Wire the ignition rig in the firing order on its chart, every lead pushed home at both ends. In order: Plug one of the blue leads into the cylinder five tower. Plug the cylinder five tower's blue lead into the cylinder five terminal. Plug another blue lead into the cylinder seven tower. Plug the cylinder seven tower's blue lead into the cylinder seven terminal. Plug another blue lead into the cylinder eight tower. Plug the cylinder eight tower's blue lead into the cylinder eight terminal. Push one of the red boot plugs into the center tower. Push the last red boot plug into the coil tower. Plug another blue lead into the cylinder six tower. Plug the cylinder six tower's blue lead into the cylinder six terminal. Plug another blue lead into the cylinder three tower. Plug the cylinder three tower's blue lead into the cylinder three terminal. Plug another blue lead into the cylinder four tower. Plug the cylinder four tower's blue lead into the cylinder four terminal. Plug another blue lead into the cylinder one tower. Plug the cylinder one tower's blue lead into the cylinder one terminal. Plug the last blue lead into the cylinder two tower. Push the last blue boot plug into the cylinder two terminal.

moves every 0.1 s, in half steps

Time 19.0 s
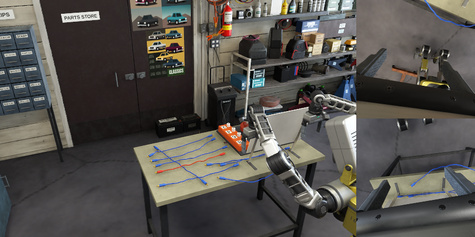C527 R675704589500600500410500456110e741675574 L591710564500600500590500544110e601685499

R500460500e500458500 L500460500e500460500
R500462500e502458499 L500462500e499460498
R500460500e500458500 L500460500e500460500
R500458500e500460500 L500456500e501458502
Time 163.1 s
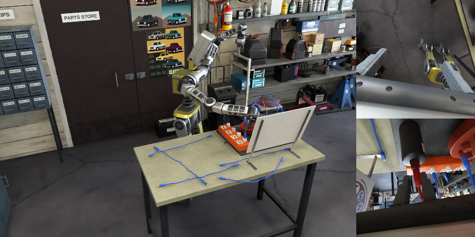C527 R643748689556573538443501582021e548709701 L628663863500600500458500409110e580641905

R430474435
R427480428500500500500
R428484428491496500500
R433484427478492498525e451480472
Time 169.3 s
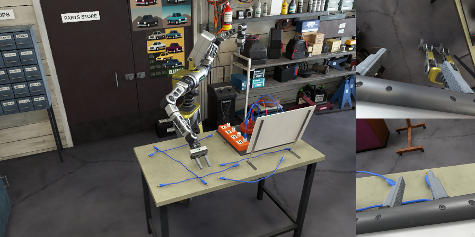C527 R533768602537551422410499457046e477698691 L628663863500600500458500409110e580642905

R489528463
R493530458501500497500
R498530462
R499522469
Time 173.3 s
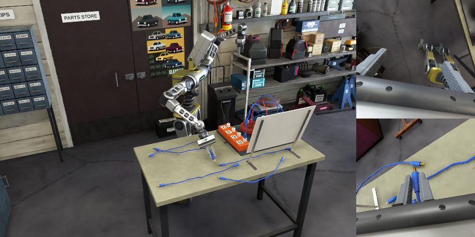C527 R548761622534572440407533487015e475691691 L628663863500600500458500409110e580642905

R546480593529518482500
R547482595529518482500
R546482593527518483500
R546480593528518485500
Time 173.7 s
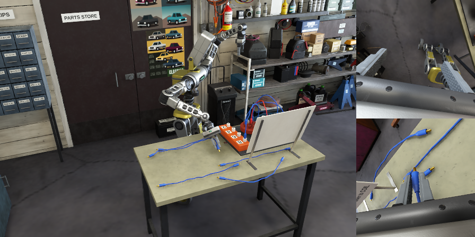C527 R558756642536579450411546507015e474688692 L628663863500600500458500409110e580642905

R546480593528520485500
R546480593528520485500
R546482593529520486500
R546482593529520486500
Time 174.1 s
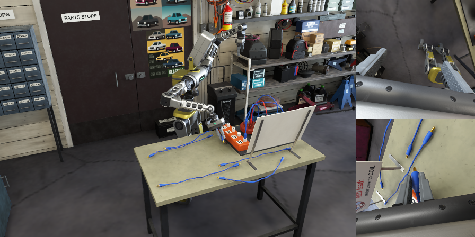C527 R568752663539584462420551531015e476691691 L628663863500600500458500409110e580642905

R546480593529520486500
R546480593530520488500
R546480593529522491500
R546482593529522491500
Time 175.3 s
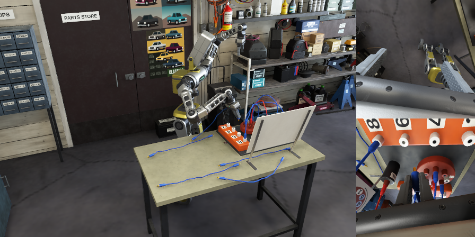C527 R605742718544590499459521589015e519725693 L628663863500600500458500409110e580642905

R597508540530522497500
R599512535529522498500
R598516533527520499500
R592524530517514498500
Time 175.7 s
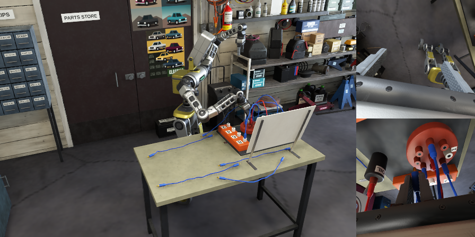C527 R624745725545589510472504596015e537729702 L628663863500600500458500409110e580642905

R577532524
R551542513
R525546504
R507542501502500499500
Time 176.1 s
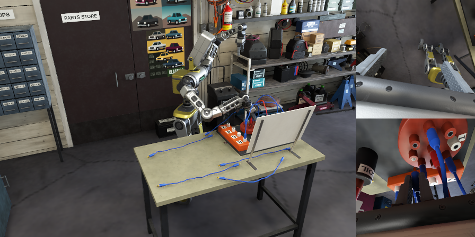C527 R636754729546588511474501597015e545731709 L628663863500600500458500409110e580642905

R502532499
R499520498
hold
hold
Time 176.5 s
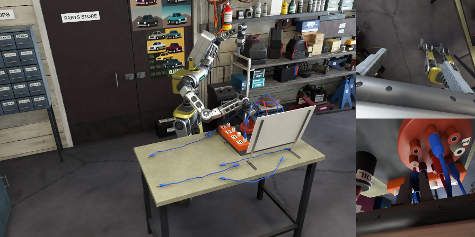C527 R636757729546588511474501597015e544733709 L628663863500600500458500409110e580642905

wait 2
R500504500498500501500
R500510500
R501512502
R500516500
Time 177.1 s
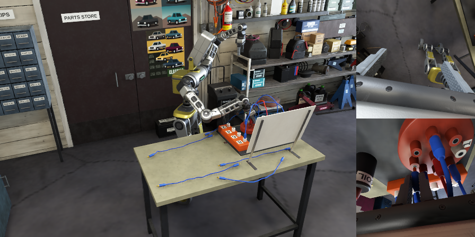C527 R636759729546588511474502597015e543733709 L628663863500600500458500409110e580642905

R497528499
R496540497499502503500
R494546494499502507500
R493548492499502510500
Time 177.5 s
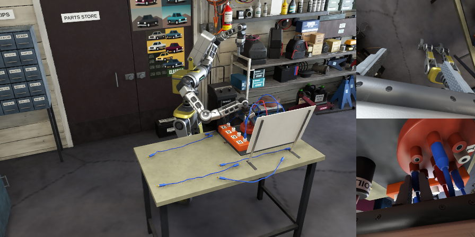C527 R636764729546588511475501597015e542735710 L628663863500600500458500409110e580641905

R493542492
R494538494
R496518497497500504500
R500498500497500499500
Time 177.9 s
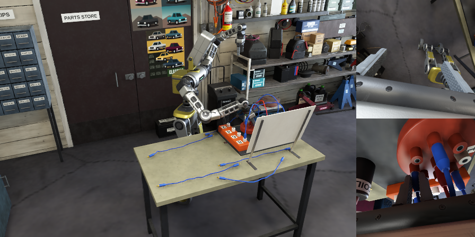C527 R636764729546588511475501597015e542735710 L628663863500600500458500409110e580642905

R500492500
hold
hold
hold
R499500498500500500500
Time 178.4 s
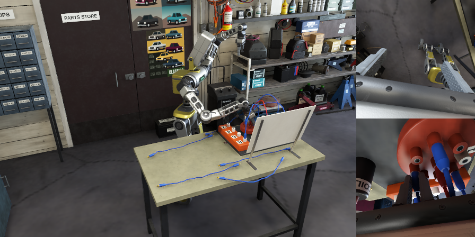C527 R636764729546588510475502597015e542735710 L628663863500600500458500409110e580642905

R496506497500500500510
R496508497500500500506
hold
hold
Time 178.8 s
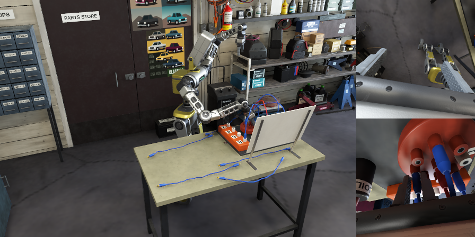C527 R636764729546588511475502597021e542735710 L628663863500600500458500409110e580642905

R500500500
R495478498
R489452497
R484444495497500511500
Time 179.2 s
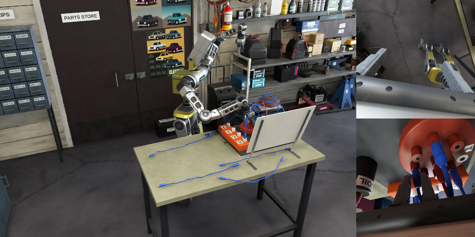C527 R634760728546588510475502597021e542734709 L628663863500600500458500409110e580642905

R479450495494500522500
R475460496493498529500
R467472490491500534500
R462482489491500534500
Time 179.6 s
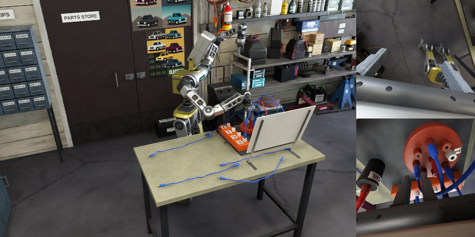C527 R629751727527596506474502597021e549726709 L628663863500600500458500409110e580642905

R458488491491500534500e518460495
R458492489490500533500e515456490
R458494486490500533500e513456491
R458496489493500533500e513462495
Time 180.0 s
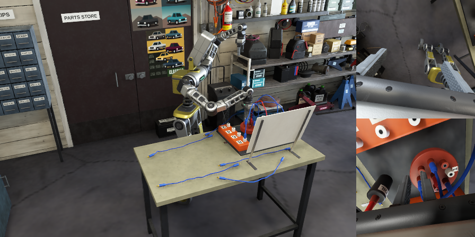C527 R620749725503600499474502596021e552717707 L628663863500600500458500409110e580642905

R458494489493500533500e512464498
R458496489491500534500e510460497
R458496489490500533500e510444492
R457496487490500533500e507436492
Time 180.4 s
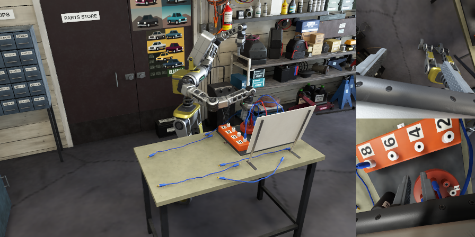C527 R610748722478597493473501596021e554707706 L628663863500600500458500409110e580641905

R453492485493500533500e506436494
R449476482493498533500e504426495
R444462481493494533500e496416497
R431460483493492533500e492416498
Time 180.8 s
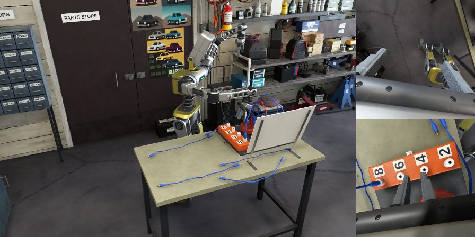C527 R599743719455588487471499596021e555691705 L628663863500600500458500409110e580642905

R418470488494492535500e485424497
R406490499495492532500e478438494
R398508510496490530500e478452494
R398524517496490525500e479472491
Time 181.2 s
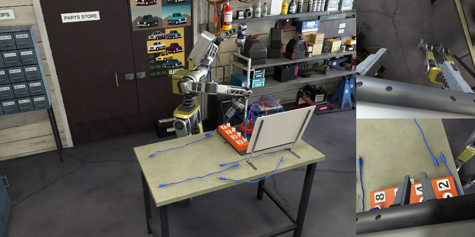C527 R580740718437575480466496594021e551677704 L628663863500600500458500409110e580642905

R402532522497490520500e478494485
R406542524499488514500e478510480
R410548527500488509525e480516481
R416554530499488503500
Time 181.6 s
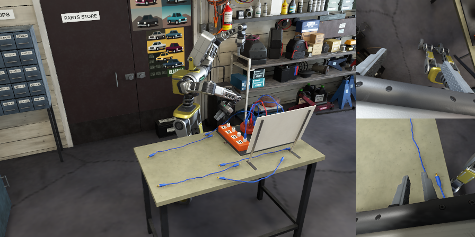C527 R559748723431567473458493591039e546678700 L628663863500600500458500409110e580642905

R422558533499488498500
R433566537501488493500
R449574540502488487500
R473576538501488486500
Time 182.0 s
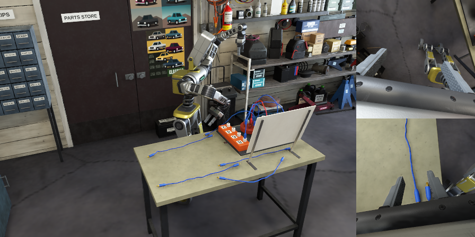C527 R545763731437570467450496586046e546685699 L628663863500600500458500409110e580642905

R496572534501488486500
R511560528502492487500
R518544520502496492500e529520523
R513524511e518512515
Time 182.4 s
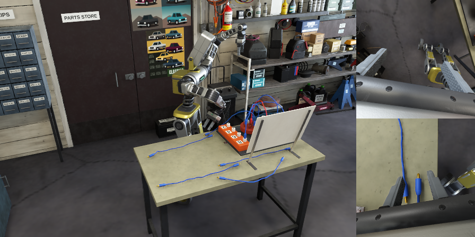C527 R546776737445575464444500583046e553692703 L628663863500600500458500409110e580642905

hold
hold
hold
R499520498506500490482e480518484
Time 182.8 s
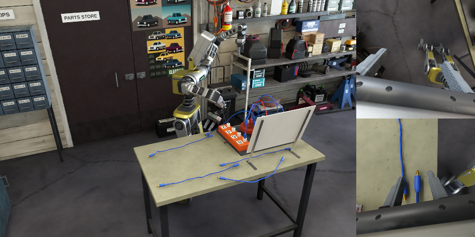C527 R546777738446576464444500583046e554693704 L628663863500600500458500409110e580642905

R500540496511498483500e464534472
R498542496510498485500e461542471
R501534497508500489500e469538481
R501526497e484524491
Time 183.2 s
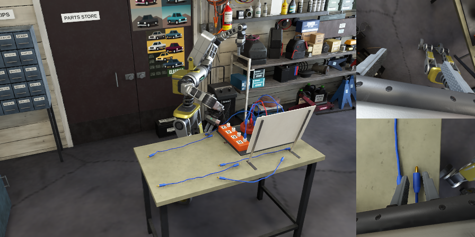C527 R546784737454583468443500582028e546701698 L628663863500600500458500409110e580642905

R499520498501500497500e494514497
R500512500
R500504500
hold
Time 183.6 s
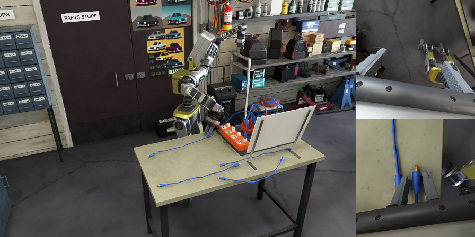C527 R546787737455584469444500583028e546703698 L628663863500600500458500409110e580642905

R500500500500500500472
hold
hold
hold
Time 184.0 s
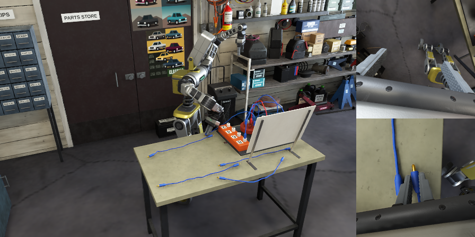C527 R546787737455584469444500583015e546703698 L628663863500600500458500409110e580642905

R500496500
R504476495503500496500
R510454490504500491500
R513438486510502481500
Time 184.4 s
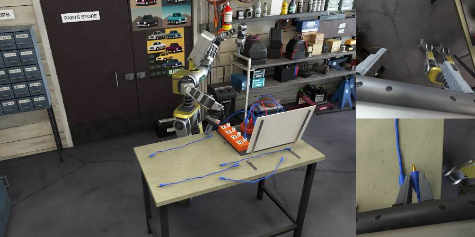C527 R547782736458586471444501583015e543699696 L628663863500600500458500409110e580642905

R513434486514502472500
R516434484517502468500
R520438482515504469500
R512462489510502481500
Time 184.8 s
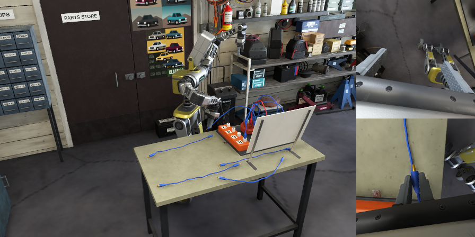C527 R551768732478596482446504584015e523690688 L628663863500600500458500409110e580642905

R504488495
R502500499
hold
hold
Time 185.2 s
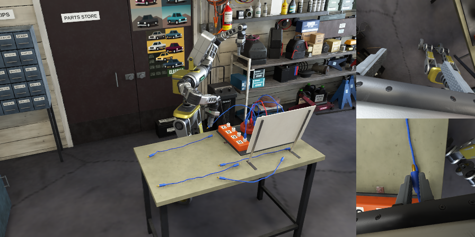C527 R551767732481597483446504584015e521689687 L628663863500600500458500409110e580642905

hold
R513482486505502488500
R527464474513504477500
R537460464518504470500
